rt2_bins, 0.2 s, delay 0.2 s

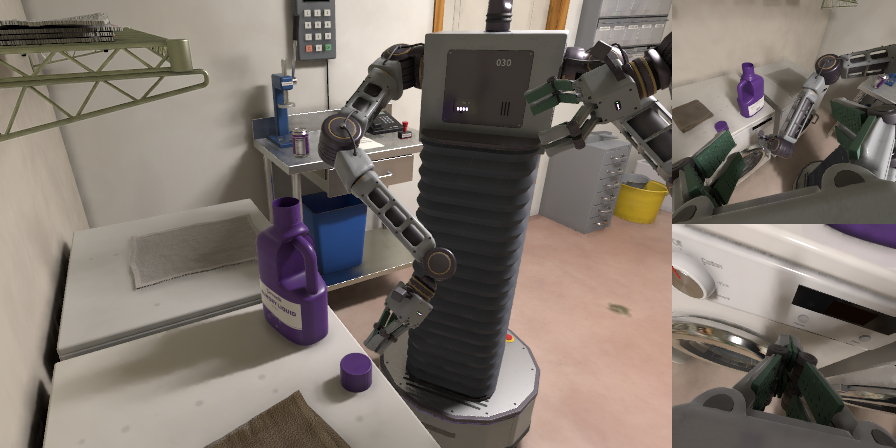R 618 -89 770, 57 -42 -71, -59 -80 0, 0. L 494 154 1262, 11 -86 -49, -87 -32 37, 112. Camera 1334 191 1443, -80 -42 -43, -45 89 -2

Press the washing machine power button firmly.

0 132 122 126 128 128 127 255 128 128 128 128 128 128 0
